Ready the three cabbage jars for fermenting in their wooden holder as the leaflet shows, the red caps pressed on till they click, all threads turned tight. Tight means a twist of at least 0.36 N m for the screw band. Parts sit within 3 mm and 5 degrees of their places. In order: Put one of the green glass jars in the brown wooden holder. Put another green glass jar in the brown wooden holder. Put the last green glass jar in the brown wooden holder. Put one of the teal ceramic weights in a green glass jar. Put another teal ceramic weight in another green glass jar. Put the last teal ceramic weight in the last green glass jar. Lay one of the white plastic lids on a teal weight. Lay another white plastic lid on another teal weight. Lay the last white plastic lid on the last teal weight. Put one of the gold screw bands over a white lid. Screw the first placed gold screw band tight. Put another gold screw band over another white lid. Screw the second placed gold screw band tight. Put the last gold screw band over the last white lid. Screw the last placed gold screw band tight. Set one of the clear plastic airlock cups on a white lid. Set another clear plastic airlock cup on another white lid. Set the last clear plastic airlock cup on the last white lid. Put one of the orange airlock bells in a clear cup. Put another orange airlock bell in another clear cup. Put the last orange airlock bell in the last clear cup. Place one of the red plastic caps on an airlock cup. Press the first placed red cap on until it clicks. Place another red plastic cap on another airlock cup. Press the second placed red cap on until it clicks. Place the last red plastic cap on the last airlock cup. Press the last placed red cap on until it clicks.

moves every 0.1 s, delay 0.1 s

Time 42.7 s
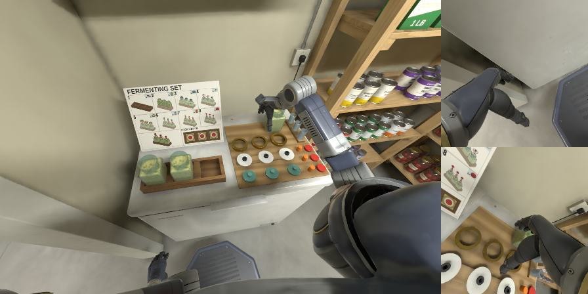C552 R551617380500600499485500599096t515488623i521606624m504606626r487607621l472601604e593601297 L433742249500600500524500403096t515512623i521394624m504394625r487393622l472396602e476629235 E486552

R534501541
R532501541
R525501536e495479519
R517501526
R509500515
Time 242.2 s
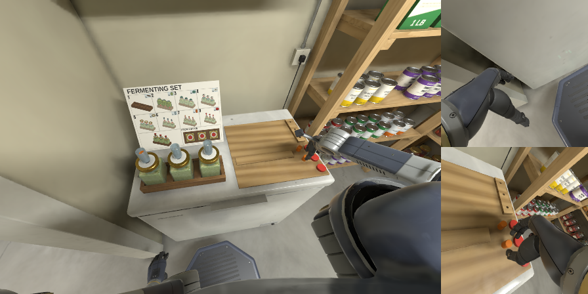C552 R599646351500600500552500585034t515522624i524571625m506572625r490540566l479539560e621564265 L433742249500600500524500403096t515512623i521394624m504394625r487393622l472396602e476629235 E486552

R499508499
hold
hold
Rt500503500i500497500m500497500
Rt500511500i500489500m500489500
Ri500489500m500489500
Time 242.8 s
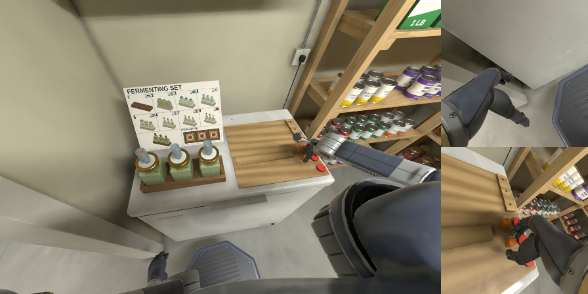C552 R599650351500600500552500585033t515523624i524571625m506571625r490540566l479539560e620568265 L433742249500600500524500403096t515512623i521394624m504394625r487393622l472396602e476629235 E486552

Rt500502500i499500500m500499500
Rt501504499i499499499m500499499r500500499l500500499
Rt501508498i499496499m500497499r500500497l500500497
R499497498t501510498i499493499m500494499
R496490498501499500500t501508498m500496499r500500497l501500497
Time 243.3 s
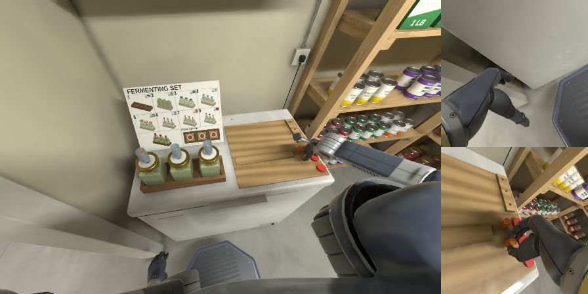C552 R599650351500600500552500585015t515532623i524563625m506562624r490540565l479539559e620568265 L433742249500600500524500403096t515512623i521394624m504394625r487393622l472396602e476629235 E486552

R490481498501498500500t501509498i499494499m500496499r500500497e501486500
R474477495500496500500t501507498m500497499r500500497l501501498e500484506
R458476493499494500500t500506499i500495499r500500497l500500498e499488511
R451475492500493500500m500498499r500500497l500500498e498491514
R451474492500493500500t501508498i499495498m500497499l500500498e496490517
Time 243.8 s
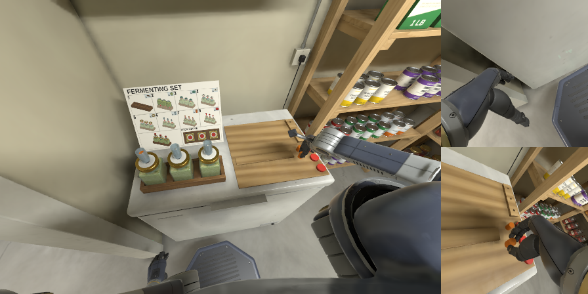C552 R589641350500600500547500588014t515533624i524562626m506561625r490540560l479540555e620562267 L433742249500600500524500403096t515512623i521394624m504394625r487393622l472396602e476629235 E486552

R451475492500493500500t501510497i499495498r500501498l500501498e495490522
R450476492500492500500e493493525
R450476492500492500500t501511497i499493498m500495498l500501499e491491529
R450475492499493501500r499501499l500501499e487491533
R450475492499493500500e485490536
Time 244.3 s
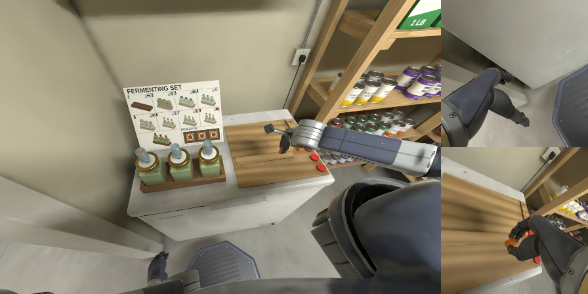C552 R562628346500600501534499594013t515533624i524562625m506561625r490541557l479541552e617557279 L433742249500600500524500403096t515512623i521394624m504394625r487393622l472396602e476629235 E486552

R450476492500493500500e480492538
R450475492500493500500t502511497r500502499e476491539
R450475491500492500500e473490538
R450475491500492500500e467489538
R450476492500493500500e463489537
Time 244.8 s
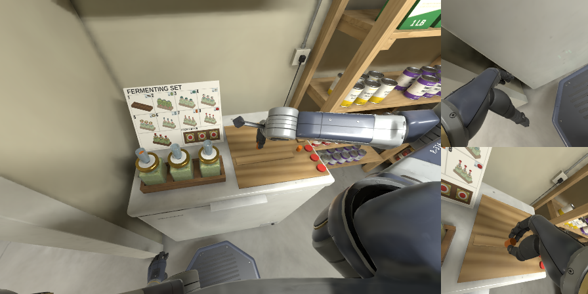C552 R534614342500600501521499598013t515533624i524561625m506560625r490543556l478542551e605552300 L433742249500600500524500403096t515512623i521394624m504394625r487393622l472396602e476629235 E486552

R450476492500493500500e460489534
R451476492500493501500t501509497i499494498m500497499e460487528
R450476492500493501500t501510497m500496499
R449478492500492500500t502511497i499493498
R448482491500492500500t502509498i499494499m500497499e452491520
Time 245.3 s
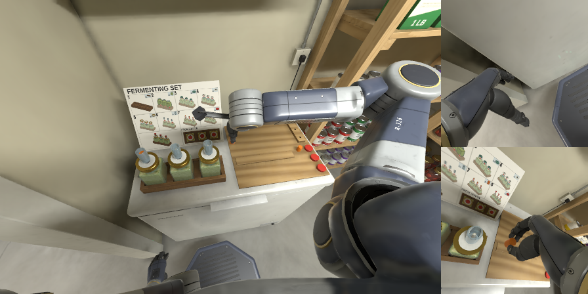C552 R507601338500600501508499600013t515533624i524561625m506560625r490543556l478542551e584545318 L433742249500600500524500403096t515512623i521394624m504394625r487393622l472396602e476628235 E486552

R448487491500493500500i499494498e450491516
R447494492500493500500t501510497m499496498e450495513
R446500491500492500500t501511497i498493498e450501510
R447502491500493501500e452505507
R450502492500493501500e455504503
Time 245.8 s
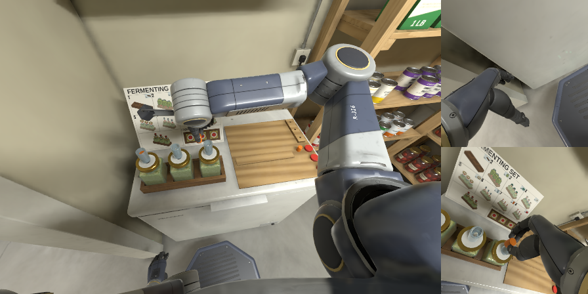C552 R478596334501600500493500600013t515533624i524561625m506560625r490543556l478542551e556542326 L433742249500600500524500403096t515512623i521394624m504394625r487393622l472396602e476629235 E486552

R461502493500495500500e465501500
R475501495500496501500
R489500497
hold
hold
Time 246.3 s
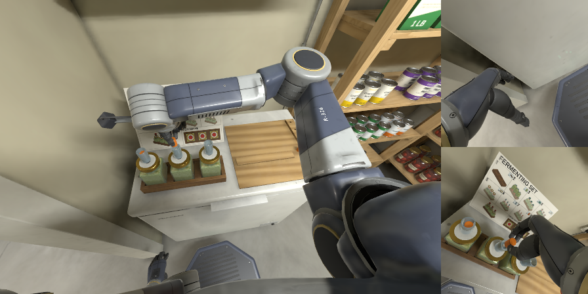C552 R460597332500600500484500599013t515533624i523562626m506560625r490543556l478542551e540544327 L433742249500600500524500403096t515512623i521394624m504394625r487393622l472396602e477629235 E486552

hold
R500500499
hold
R500503499
R501508498501501499500
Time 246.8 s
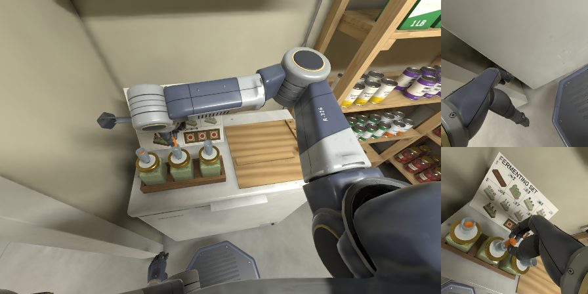C552 R460597332499600500484500599013t515533624i523562626m506560625r490543556l478542551e540544327 L433742249500600500524500403096t515512623i521394624m504394625r487393622l472396602e476629235 E486552

R501512498
R500513498
R500510498
hold
R501501499
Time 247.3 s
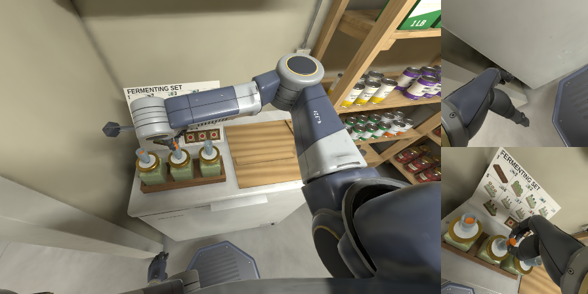C552 R460603331500600500485500599013t515533624i523562626m506560625r490543556l478542551e539547328 L433742249500600500524500403096t515512623i521394624m504394625r487393622l472396602e476629235 E486552

hold
hold
hold
Rt500511496m501497499
R501500499
hold
